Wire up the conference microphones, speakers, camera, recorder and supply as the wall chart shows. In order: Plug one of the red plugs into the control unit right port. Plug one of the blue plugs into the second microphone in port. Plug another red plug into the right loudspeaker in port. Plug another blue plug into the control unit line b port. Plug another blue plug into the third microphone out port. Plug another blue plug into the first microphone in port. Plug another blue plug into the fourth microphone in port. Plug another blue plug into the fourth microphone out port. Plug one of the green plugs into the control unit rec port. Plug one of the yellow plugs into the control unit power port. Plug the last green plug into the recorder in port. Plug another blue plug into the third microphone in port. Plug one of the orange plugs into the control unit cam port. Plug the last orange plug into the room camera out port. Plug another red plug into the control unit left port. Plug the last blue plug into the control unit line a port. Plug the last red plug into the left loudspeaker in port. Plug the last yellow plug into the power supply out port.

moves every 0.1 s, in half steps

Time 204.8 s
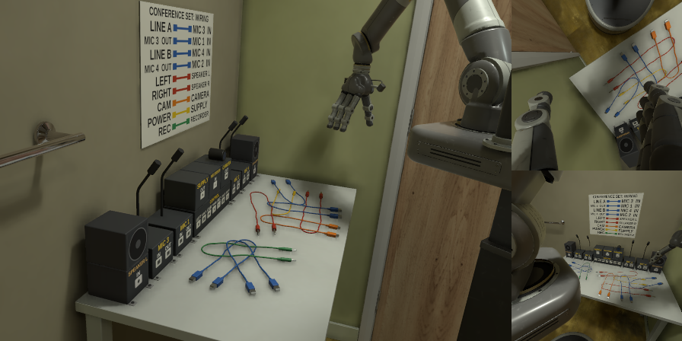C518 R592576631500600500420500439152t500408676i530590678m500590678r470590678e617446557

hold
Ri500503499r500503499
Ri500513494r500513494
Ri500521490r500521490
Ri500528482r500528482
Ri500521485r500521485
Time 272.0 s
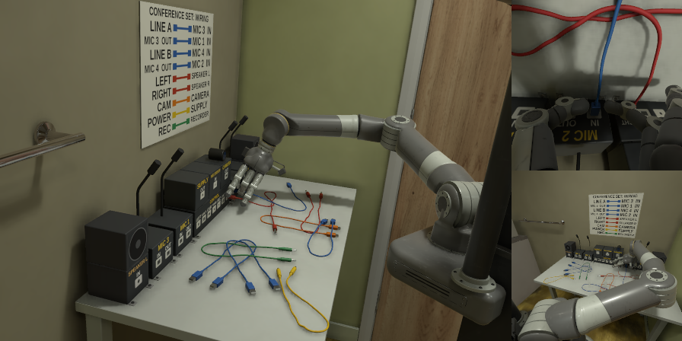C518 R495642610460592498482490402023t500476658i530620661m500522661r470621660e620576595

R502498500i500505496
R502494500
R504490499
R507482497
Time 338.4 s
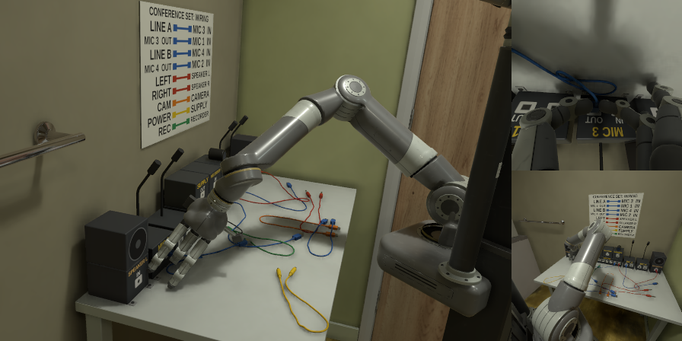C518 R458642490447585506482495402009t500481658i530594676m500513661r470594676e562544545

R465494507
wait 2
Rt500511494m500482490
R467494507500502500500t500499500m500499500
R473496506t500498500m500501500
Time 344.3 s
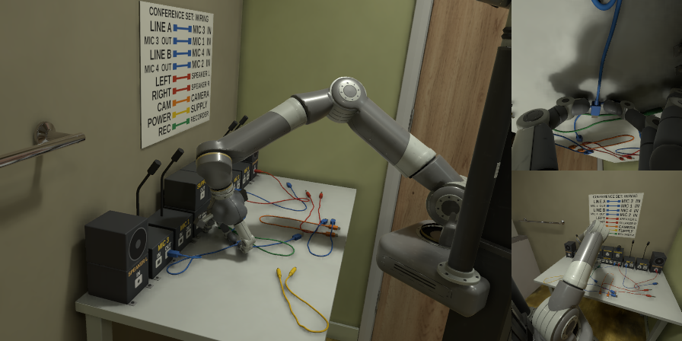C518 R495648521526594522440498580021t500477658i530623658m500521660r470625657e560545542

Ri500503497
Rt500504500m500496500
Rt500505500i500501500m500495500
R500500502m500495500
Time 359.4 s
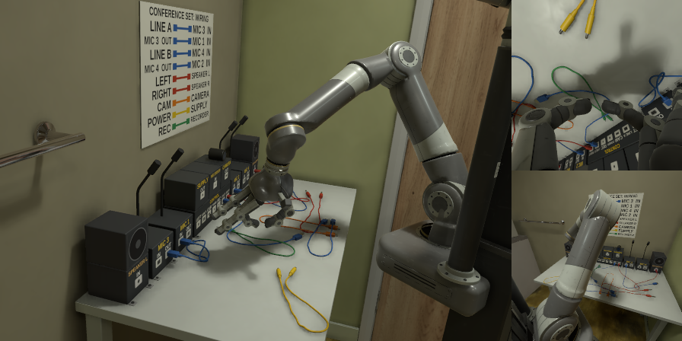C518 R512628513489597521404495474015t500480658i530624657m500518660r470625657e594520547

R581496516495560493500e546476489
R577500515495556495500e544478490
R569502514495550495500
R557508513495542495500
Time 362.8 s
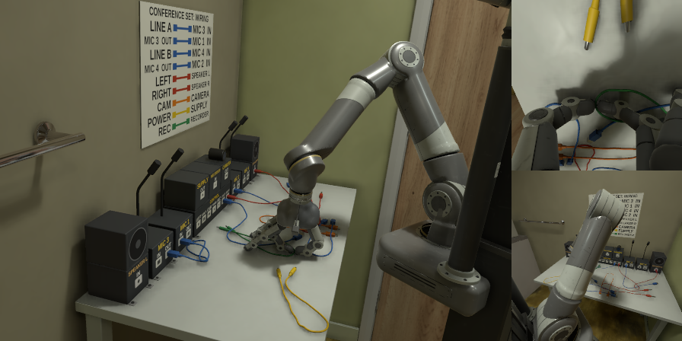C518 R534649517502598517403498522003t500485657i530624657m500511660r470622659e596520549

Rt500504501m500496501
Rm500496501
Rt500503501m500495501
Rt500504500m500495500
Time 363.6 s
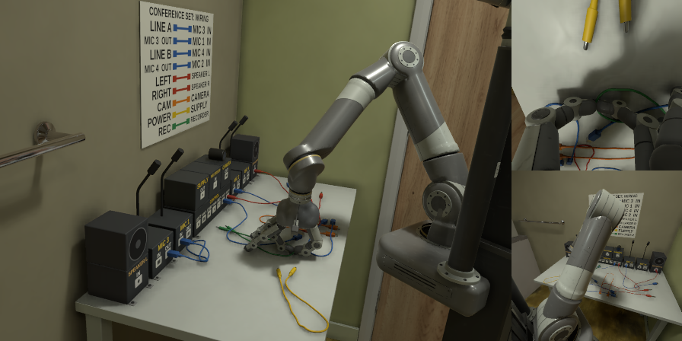C518 R534649517502598517403498522000t500488657i530622659m500508660r470619662e596520549

Ri500492506m500477484r500491507
Rr500492506
Ri500492506r500492505
Rr500494504
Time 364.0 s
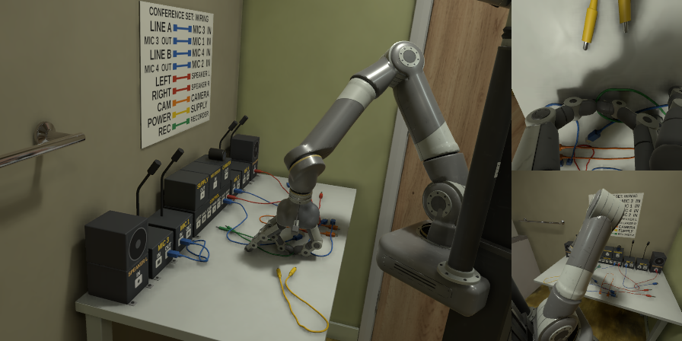C518 R534649517501598517403497522000t500488657i530621660m500508660r470609669e597519549

Ri500492506r500494504
Rr500493504
Rr500495503
hold
R504502501i500492506r500495503
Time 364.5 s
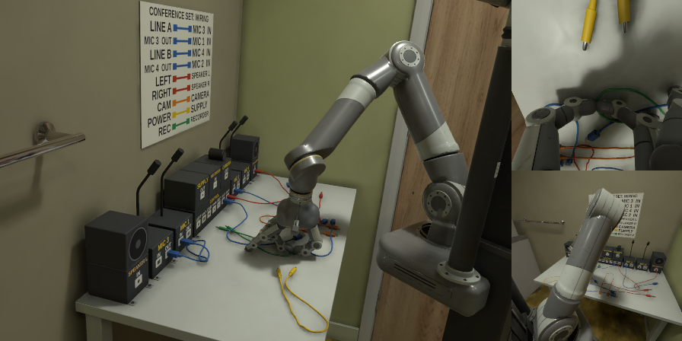C518 R533649517500598517403496522000t500488657i530619661m500508660r470607671e597519549

R504498501
R504494501
R502490500500500498500i500492506
R500486500502500502500i500492505
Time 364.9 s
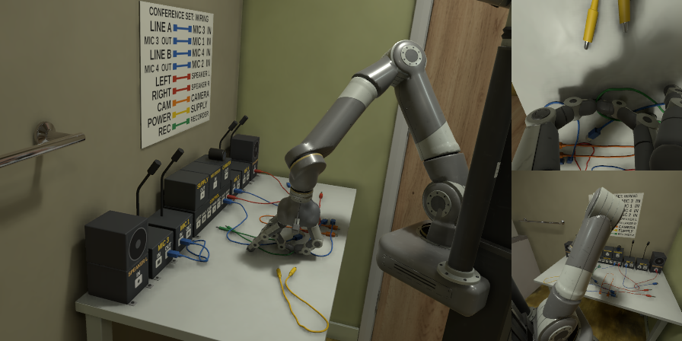C518 R534648517501598518403497522000t500488657i530614665m500508660r470603673e598518548

R500482500502498510500i500492505r500498501
R502482500504496517500t500513492i500492505m500479486
R502488500504498515500t500509495i500492505m500484490r500497501
R500494498503498509500t500506497i500492505m500489494r500497501
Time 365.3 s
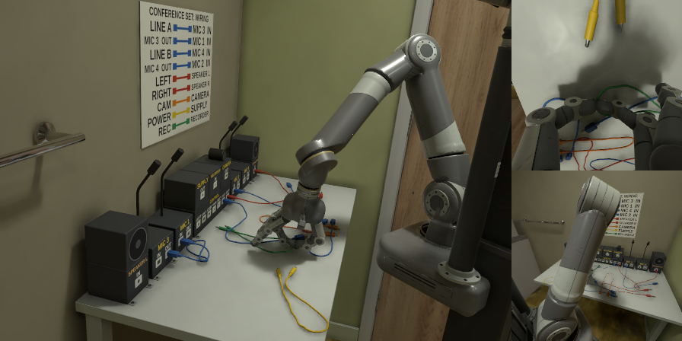C518 R534644517490597520403486520000t500488658i530605671m500508660r470600674e605514543

Ri500491504
R502500500500500502500t500507496i500493503m500488493r500497501
Ri500495502r500497501
Ri500497501r500497501
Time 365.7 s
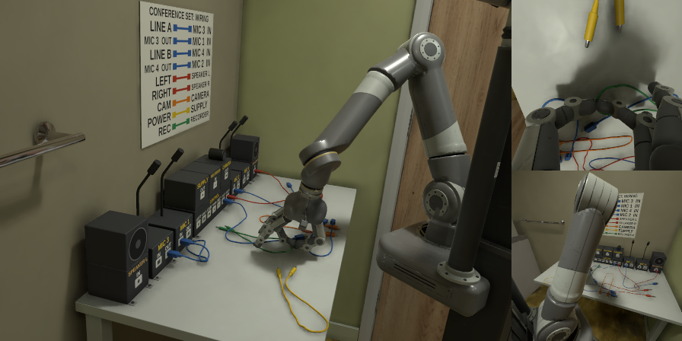C518 R534644517488597520403484520000t500488658i530596675m500508661r470596676e606513542

hold
R500498500
R502496498
R505494497500498500500
R509490495500496500500
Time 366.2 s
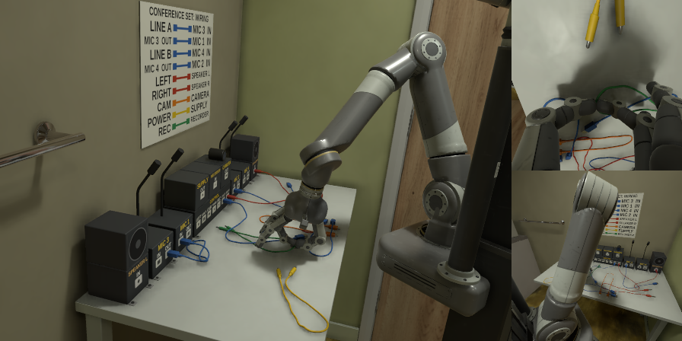C518 R534643517488597520403484519000t500488658i530594676m500508661r470595676e607512541

R515484492500496500500i500501500e525492496
R520478489500494500500e533490493
R526472486500492500500e542488490
R529468484500492500500e546488493
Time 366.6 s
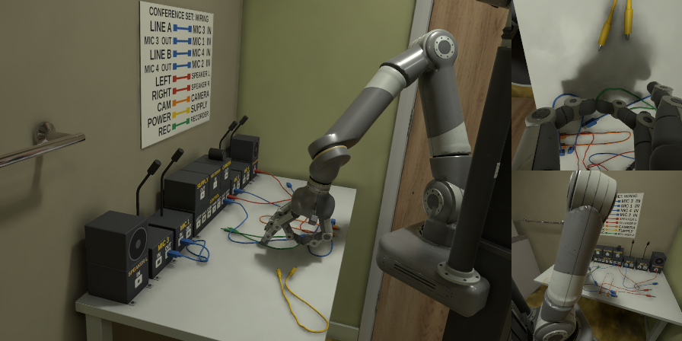C518 R538639514487597520402484514000t500488658i530595676m500508661r470595676e615510539

R529466482500490500500m500487492
R525464481500488498500t500509494m500485490
R519460483498488498500t500511494m500483489
R513458484498486498500t500512493m500481487
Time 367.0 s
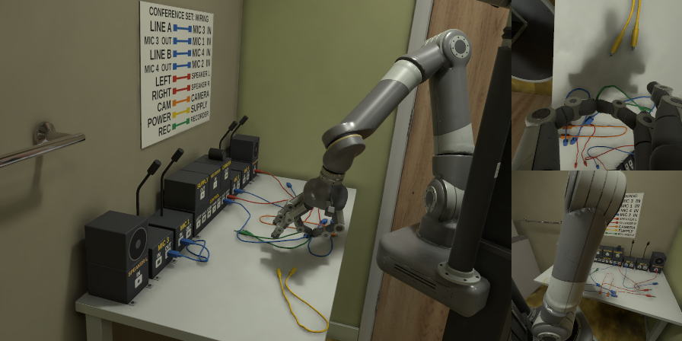C518 R544630510485597518401484506000t500488658i530595676m500508661r470595676e624510543

R504454486500484500500t500513492m500479485
R496450487500482500500t500514490m500476483
R490448488500480498500
R484446487500480498500t500514491
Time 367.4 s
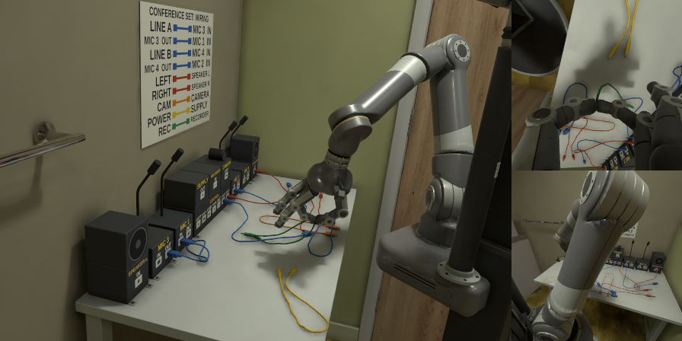C518 R543619507483597516402484492000t500488658i530595676m500508661r470595676e628513551

R482444485500480500500
R482446487500478500500
R479448489500476498500
R475448488500474498500
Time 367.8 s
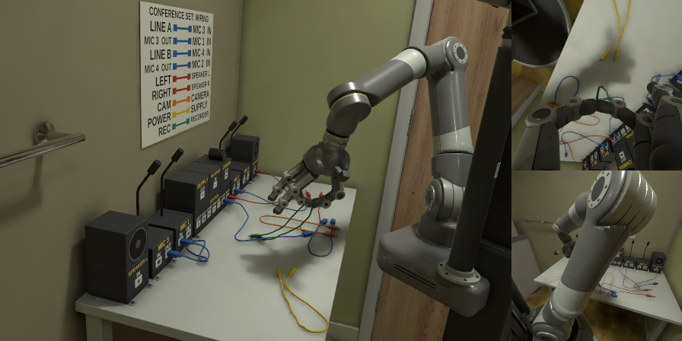C518 R539607504481597513404484475000t500488658i530595676m500508661r470595676e628514554

R473452488502472500500
R469456489502468500500
R463460488500464498500
R461464490500462498500
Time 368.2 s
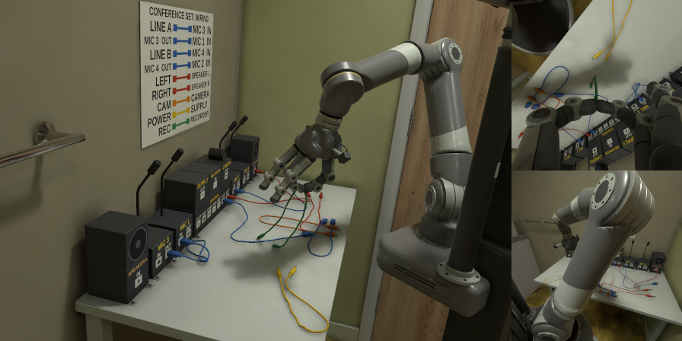C518 R532597502479597508414485452000t500488658i530595676m500508661r470595676e624515555

R459468490502458498500
R457468490502456498500
R455468489502456498500
R457470492502458498500
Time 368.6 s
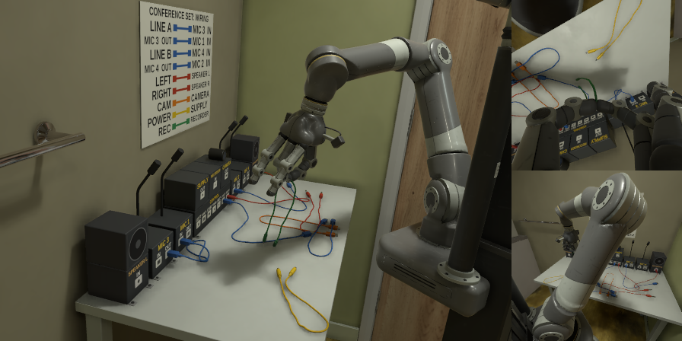C518 R522589499479598502434488426000t500488658i530595676m500508661r470595676e617516555

R459472492502460500500
R465476493500464500500
R473480494500472500500
R479484495502478500500
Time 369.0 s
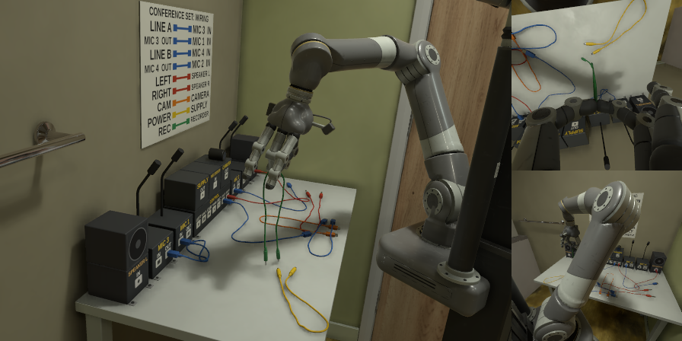C518 R514584498480598497457489411000t500488658i530595676m500508661r470595676e610518555

R484488496502486500500
R490494499500492502500
R496496499500496502500t500513492i500499500m500478485r500499500
R500498500t500510494i500497501m500483489r500497501
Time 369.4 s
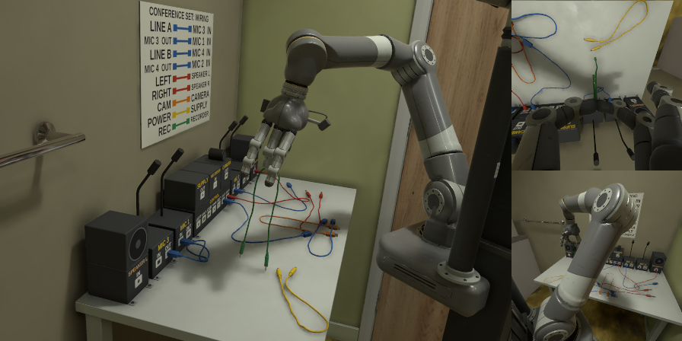C518 R512582497480598496464489407000t500488658i530595676m500508661r470594676e608518555

Rt500507496m500488493
Ri500499501r500499501
Ri500501500r500501500
hold
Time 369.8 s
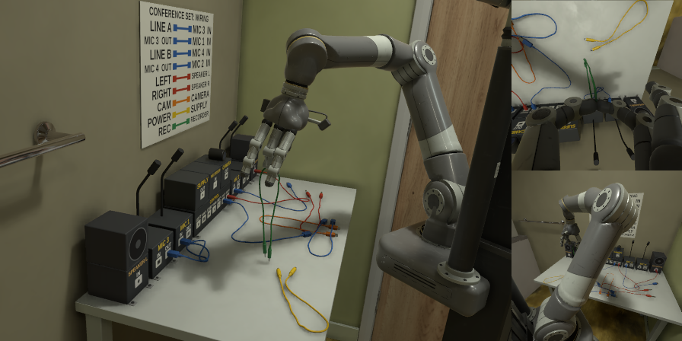C518 R512582497480598496464489407000t500488658i530593677m500508661r470593677e608518555

hold
Rr500501499
hold
hold
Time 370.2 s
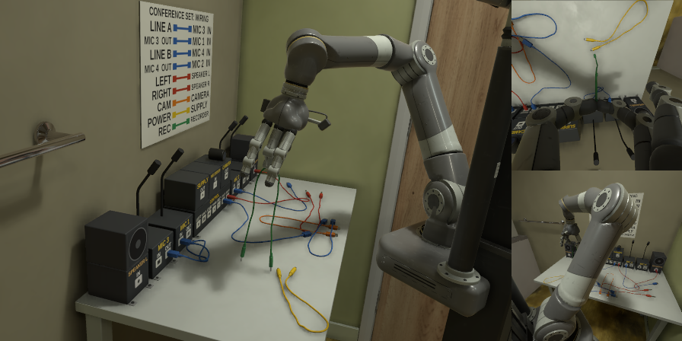C518 R512582497480598496464489407000t500488658i530593677m500508661r470594676e608518555

hold
Ri500501499
hold
hold
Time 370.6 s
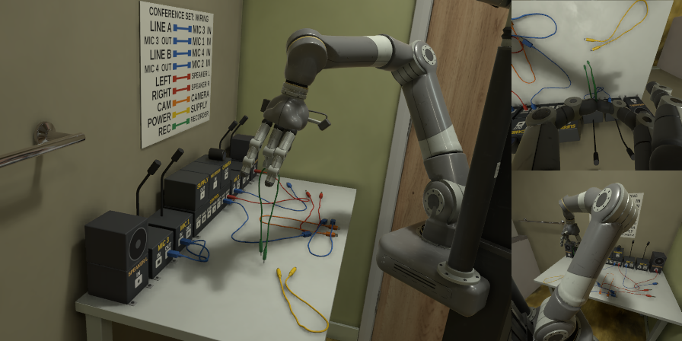C518 R512582497480598496464489407000t500488658i530594676m500508661r470594676e608518555

hold
hold
hold
hold
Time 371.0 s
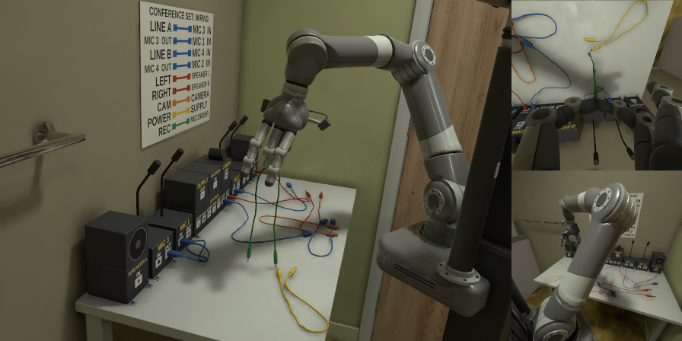C518 R512582497480598496464489407000t500488658i530594676m500508661r470594676e608518555

hold
hold
hold
hold
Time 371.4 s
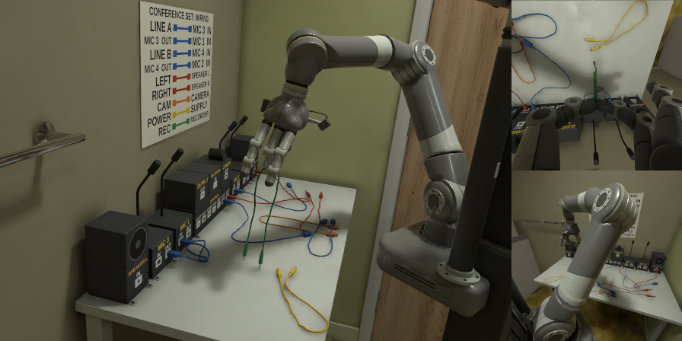C518 R512582497480598496464489407000t500488658i530594676m500508661r470594676e608518555

hold
hold
hold
hold
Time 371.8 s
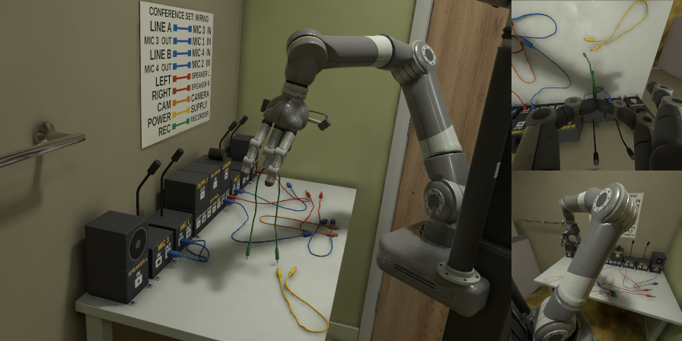C518 R512582497480598496464489407000t500488658i530594676m500508661r470594676e608518555

hold
hold
hold
hold
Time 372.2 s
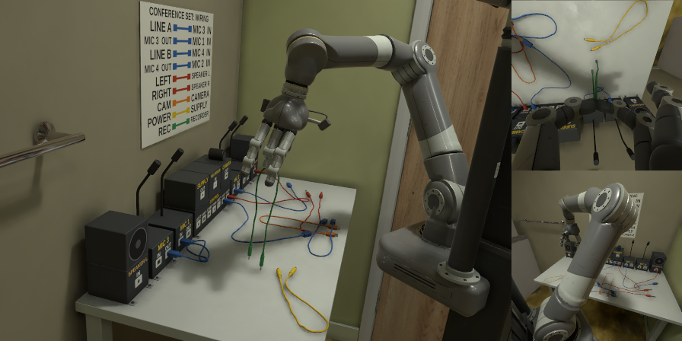C518 R512582497480598496464489407000t500488658i530594676m500508661r470594676e608518555

hold
hold
hold
hold
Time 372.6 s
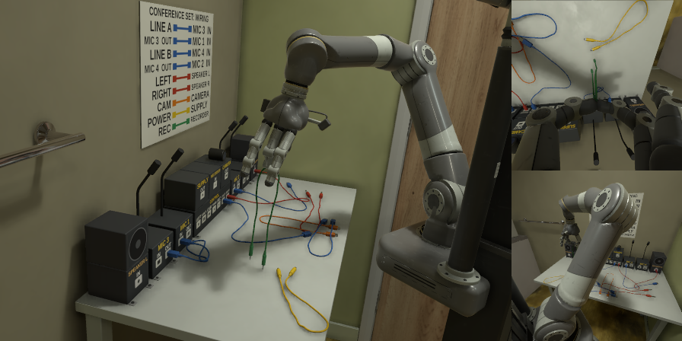C518 R512582497480598496464489407000t500488658i530594676m500508661r470594676e608518555

hold
hold
hold
hold
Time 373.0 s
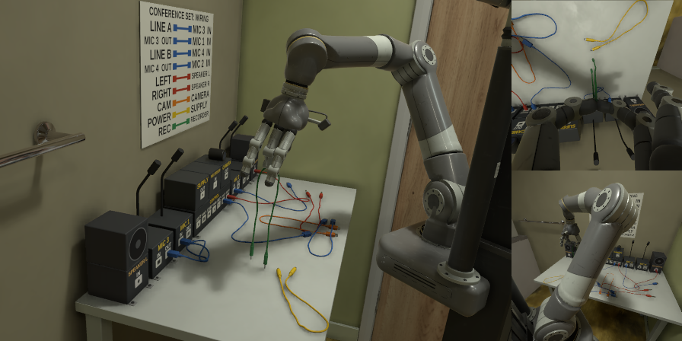C518 R512582497480598496464489407000t500488658i530594676m500508661r470594676e608518555

hold
hold
hold
R497500495500498500500
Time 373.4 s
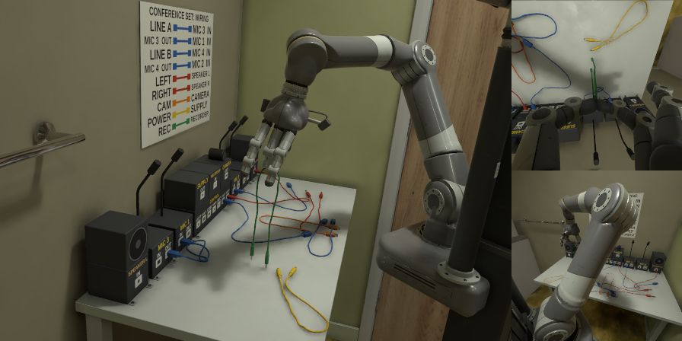C518 R512582497480598496464489407000t500488658i530594676m500508661r470594676e608518555

R494500487
R484502471500496500500
R474502456500496500500
R468502445500494500500
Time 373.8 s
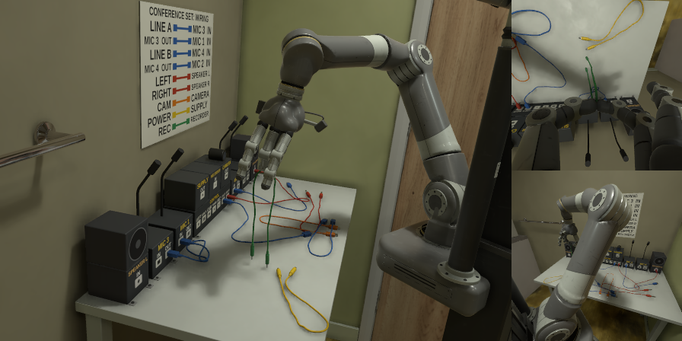C518 R508583491480598496466489406000t500488658i530594676m500508661r470594676e603518551

R466502440500492500500t500508495m500486491
R464502440500494500500t500509494m500484490e446510470
R464504440500494502500t500511493m500482488e446514470
R468504443t500508495i500499501m500487492r500499501e454512469
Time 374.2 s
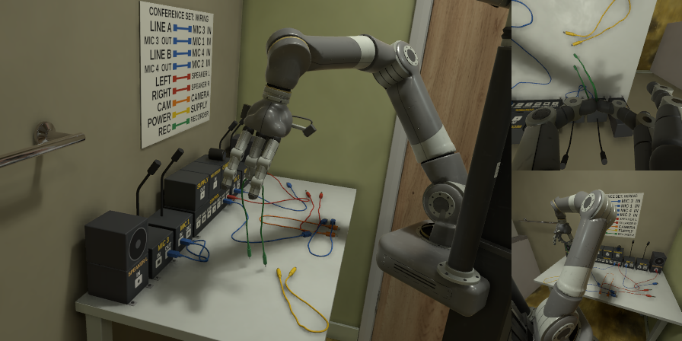C518 R500583478481598495471490405000t500488658i530594676m500508661r470594676e590520543

R474504444500498502500t500509495m500485491e458512469
R478506446500498502500t500510494m500483489r500500501
R479508448t500507496m500488493
R479506448
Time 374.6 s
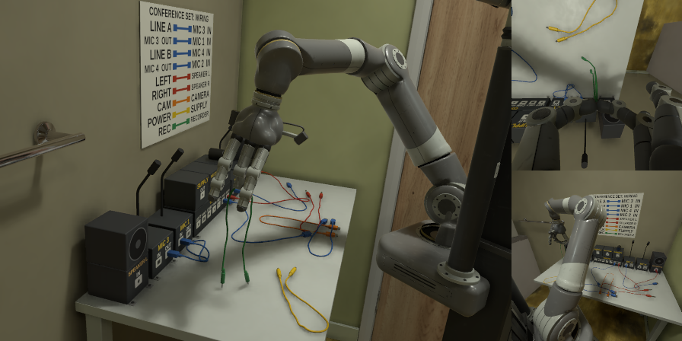C518 R495585465481598495472490404000t500488658i530593677m500508661r470594677e581522535

R477506448i500501500
R479508448r500500499
R481510453
R485514465t500509495m500485491
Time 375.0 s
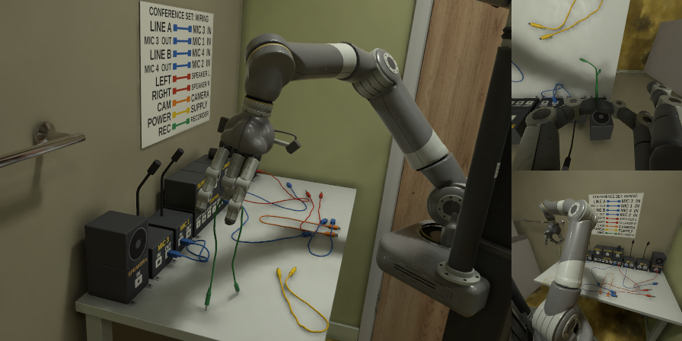C518 R490587454481598495472490404000t500488658i530595677m500508661r470594677e573526527

R490522482t500507495m500487492
R499532508498500502500
R504540527e500510538
R507542537496500501500t500508495m500486491e503510547
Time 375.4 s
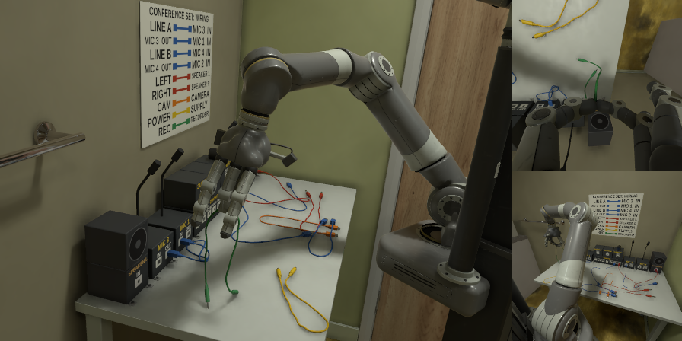C518 R489594454480598495472489405000t500488658i530595677m500508661r470594676e572528529

R506546539m500487492
R512548544498498500500
R515552549
R517554551498500500500
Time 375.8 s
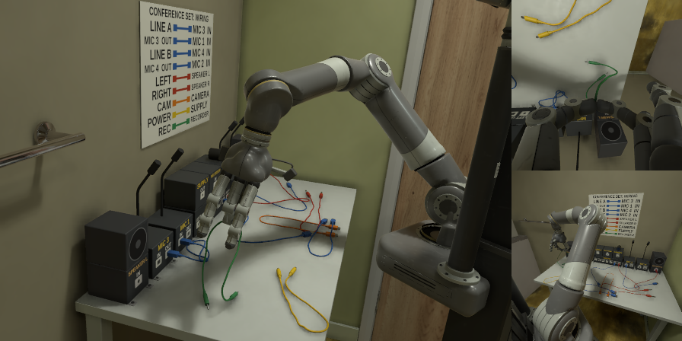C518 R492605464480598493473487404000t500488658i530595677m500508661r470594676e574529539

R516554553
R516554555498500500500e515514551
R516556555e514516553
R516556555498500500500e517514547
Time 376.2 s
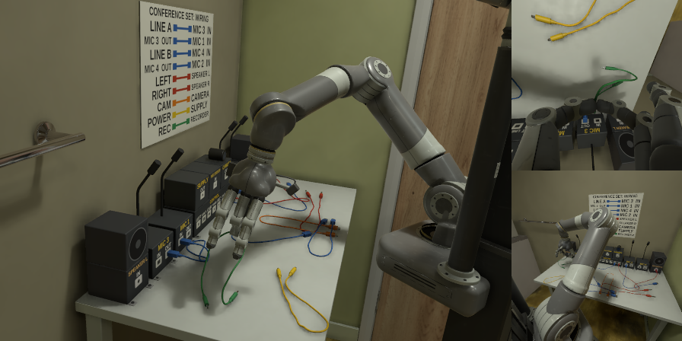C518 R495617476479597491473486405000t500488658i530595677m500508661r470594676e578531550

R516556553e518514543
R516554553e518514541
R516552553500500500500
R515548547
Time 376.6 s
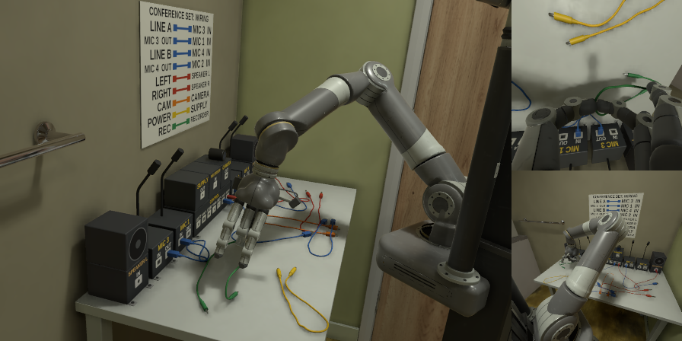C518 R499630488479597491473485405000t500488658i530595677m500508661r470594676e582535560

R514544543
R512540540504500499500
R511538538
R511536536504502499500
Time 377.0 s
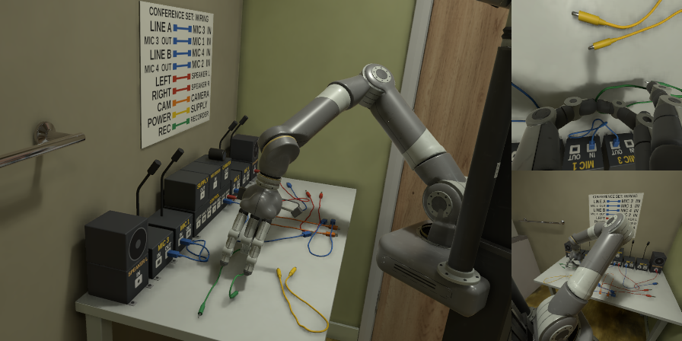C518 R502639497480598492473487405000t500488658i530595677m500508661r470594676e584536564

R511536536506502499500
R509532534e502508512
R508528527504500499500e502510514
R507520521
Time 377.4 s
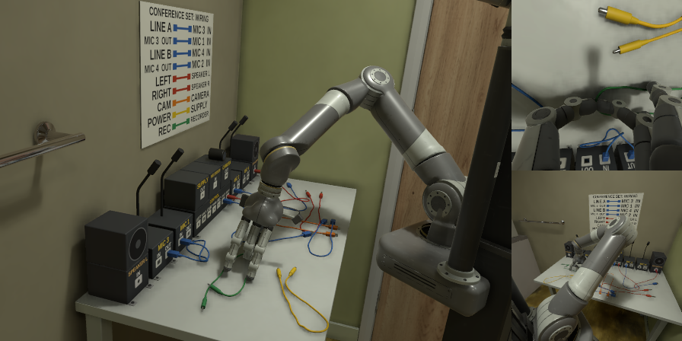C518 R504646504481598496472490404000t500488658i530595677m500508661r470594676e585538567

R504510511
Rt500509495i500498501m500485491
Rt500510494i500497501m500483489
R500502500t500512493m500481487
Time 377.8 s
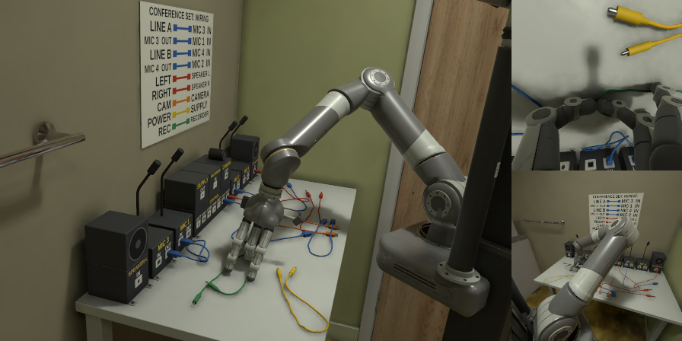C518 R504648506481598495472490405000t500488658i530600674m500508661r470594676e586539568

Rt500513491m500479485
Rm500478485r500501500
Rt500508494i500503499m500485489r500508496
Rt500498498i500511493m500499496r500517491
Rt500492500i500514492m500509499r500521488
Rt500491500i500514491m500511499r500517489
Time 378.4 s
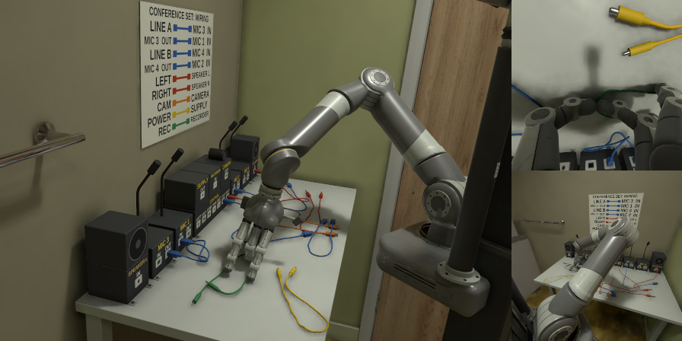C518 R504648506481598496472490404000t500486657i530609669m500509659r470609669e586539567

Rt500491501i500516488m500511501r500515489
Rt500496500m500505500r500511491
Rm500501500
Rr500503497
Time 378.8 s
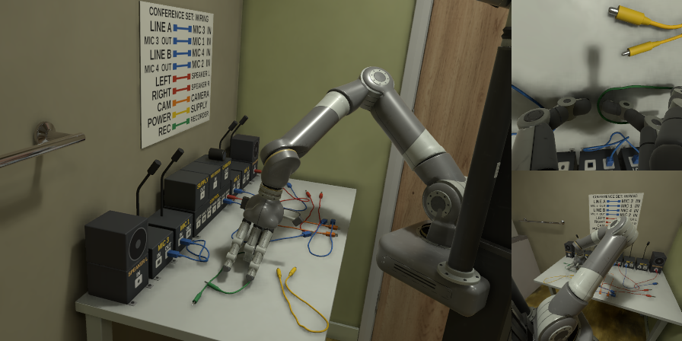C518 R504648506481598496472491404017t500479658i530623658m500519660r470624658e585538567

hold
hold
R500496498
R499492496
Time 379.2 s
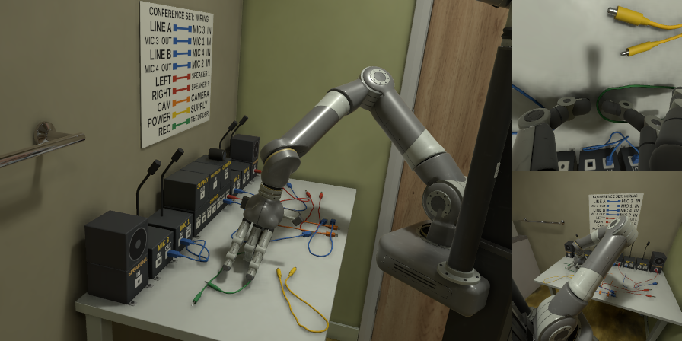C518 R504647505481598496472491404016t500479658i530624657m500518660r470624657e586538567

R499486494
R497476491
R497464491
R499456494
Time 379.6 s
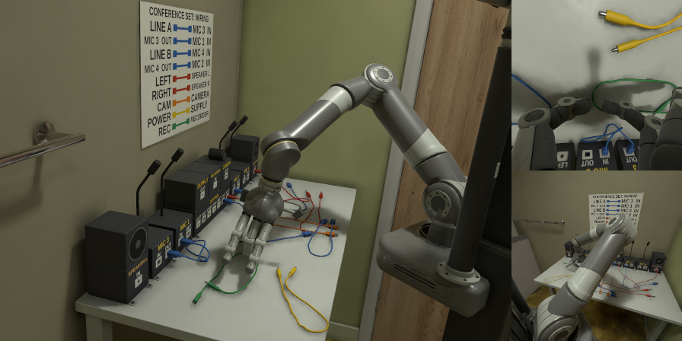C518 R504641504481598496472491404016t500479658i530624657m500518660r470624657e587536565

R499454494
R499460496
R498472498
R500486500
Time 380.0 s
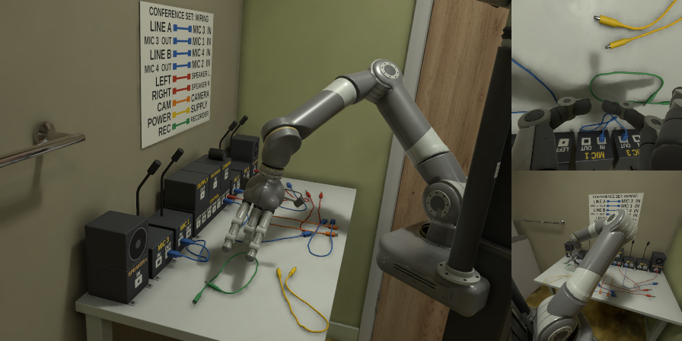C518 R503633503481598496472491404016t500479658i530624657m500518660r470624657e590533564

R500494500
hold
hold
R502500500500502500500t500498500m500502500
R504500503500506500500
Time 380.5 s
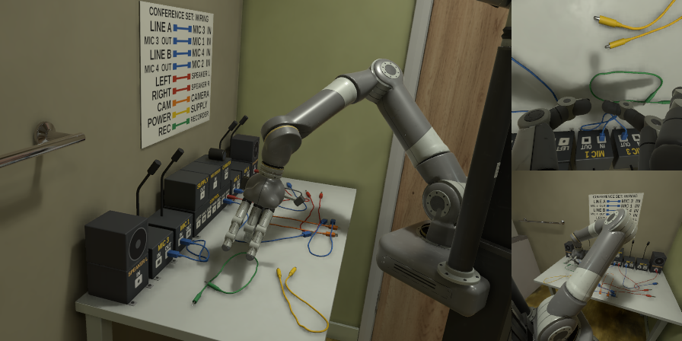C518 R504633503481598496472491405016t500479658i530624657m500519660r470624657e590532563

R507498507502512500500e508494499
R512498514502520502500e515490496
R519496521502532502500e524478489
R526494526502542502500e529470482
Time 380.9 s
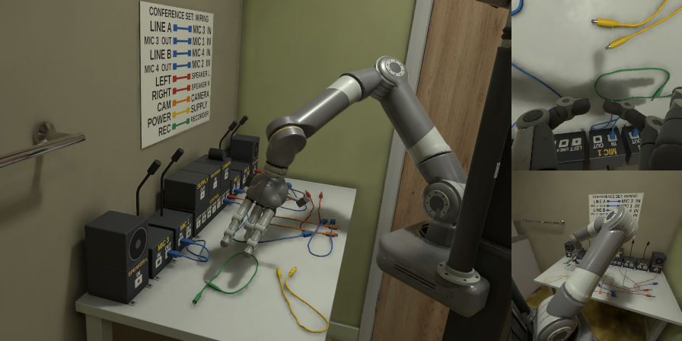C518 R506632506479598501457491410020t500477658i530624657m500520660r470624657e593529562

R530496531504550503500e532466476
R533496535504556501500e531466470
R535494538504560501500e529468468
R535494540506560501500e527470466
